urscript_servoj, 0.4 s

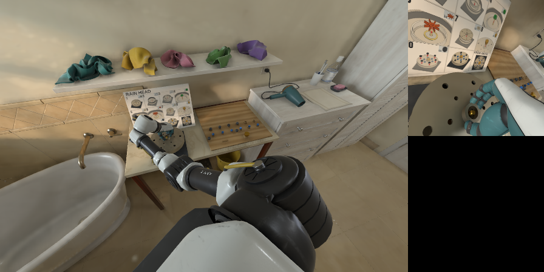R joints 42 -2 49 -39 -85 82, 591 -311 937, -1 -1 -100, 19 -98 0, 29, tips 16 24 125, 24 69 125, 5 67 125, -10 43 56, -22 42 51. Torso joints 458. Base. Head -47 48. Camera 47 -60 1558, 46 -49 -74, -73 -68 0
servoj([0.7246, -0.0410, 0.8599, -0.6759, -1.4889, 1.4288])
rq_move(177)
set_thumb([0.016, 0.024, 0.125])
set_index([0.024, 0.069, 0.125])
set_middle([0.005, 0.067, 0.125])
set_ring([-0.010, 0.043, 0.056])
set_little([-0.022, 0.042, 0.051])
set_torso([0.458])
set_base([0.000, 0.000, 0.0000])
set_head([-0.8203, 0.8372])

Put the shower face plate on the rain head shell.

servoj([0.7235, -0.0407, 0.8594, -0.6753, -1.4884, 1.4287])
rq_move(122)
set_thumb([0.016, 0.013, 0.124])
set_index([0.025, 0.079, 0.126])
set_middle([0.005, 0.079, 0.125])
set_ring([-0.009, 0.040, 0.059])
set_little([-0.021, 0.039, 0.054])
set_base([0.000, 0.000, -0.0001])
